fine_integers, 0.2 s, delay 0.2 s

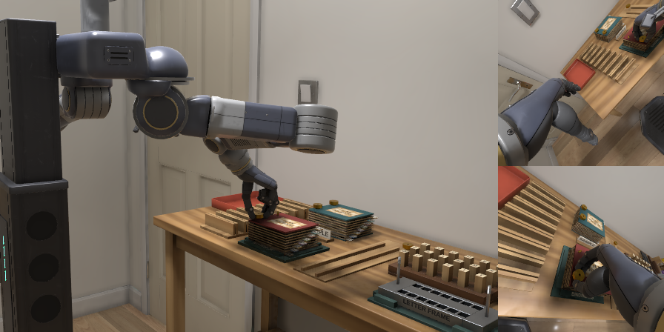R 423 -74 74, 0 1 -100, 98 -18 0, 19, tips 14 30 124, 23 64 125, 7 63 125, -10 42 56, -22 42 51. L 307 276 259, -12 0 -99, -96 24 12, 96, tips 15 12 123, 21 -106 124, 4 -106 125, -13 -107 122, -28 -104 102. Base. Camera -396 -1170 443, 57 80 -18, 81 -58 2
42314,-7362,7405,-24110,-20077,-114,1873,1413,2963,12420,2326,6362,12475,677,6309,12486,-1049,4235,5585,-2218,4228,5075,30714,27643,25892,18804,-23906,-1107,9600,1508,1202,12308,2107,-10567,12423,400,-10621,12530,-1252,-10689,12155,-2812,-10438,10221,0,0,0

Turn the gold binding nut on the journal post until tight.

42342,-7445,7359,-25524,-18342,-20,389,1847,4463,12022,2234,5754,12300,645,5686,12255,-1071,4257,5573,-2176,4228,5059,30701,27627,25864,18807,-23902,-1106,9600,1508,1201,12308,2107,-10567,12423,400,-10620,12530,-1252,-10689,12154,-2812,-10438,10222,-13,14,-1
